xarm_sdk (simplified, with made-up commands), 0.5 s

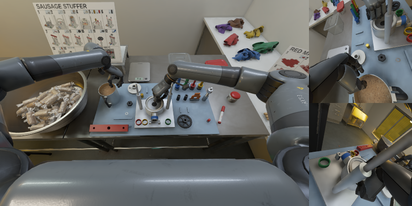R 487 -37 92, 1 0 -100, -41 91 -1, 0, tips 17 33 108, 24 51 110, 6 44 65, -13 42 58. L 573 240 130, -21 33 -92, -47 79 39, 23, tips 17 -27 123, 25 -67 124, 6 -66 124, -13 -40 67. Base. Head 0 58. Camera 119 -1 656, 52 0 -85, -1 -100 0
right.set_servo_cartesian([486.5, -36.6, 92.4, -179.5, 0.5, -155.9])
right.set_gripper_position(0)
right.move_thumb(17.4, 32.7, 107.8)
right.move_index(24.3, 51.3, 109.5)
right.move_middle(5.6, 44.3, 65.3)
right.move_ring(-13.4, 41.8, 58.2)
left.set_servo_cartesian([572.5, 239.7, 130.1, 156.9, -0.4, -148.8])
left.set_gripper_position(202)
left.move_thumb(17.1, -27.1, 123.2)
left.move_index(25.3, -66.9, 124.4)
left.move_middle(5.6, -66.1, 124.4)
left.move_ring(-13.1, -40.3, 66.7)
base.move(0.0, 0.0, 0.0)
head.move(-0.4, 58.5)

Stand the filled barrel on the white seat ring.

right.set_servo_cartesian([487.1, -37.3, 108.4, -179.5, 0.5, -155.9])
right.set_gripper_position(99)
right.move_thumb(17.2, 26.0, 107.8)
right.move_index(25.4, 63.5, 109.3)
right.move_middle(5.6, 44.1, 71.8)
right.move_ring(-13.4, 40.6, 64.0)
left.set_servo_cartesian([572.6, 239.3, 115.1, 156.9, -0.4, -148.8])
left.set_gripper_position(79)
left.move_thumb(17.1, -33.1, 123.2)
left.move_index(25.0, -59.1, 124.5)
left.move_middle(5.6, -56.2, 124.5)
left.move_ring(-13.1, -40.3, 67.0)
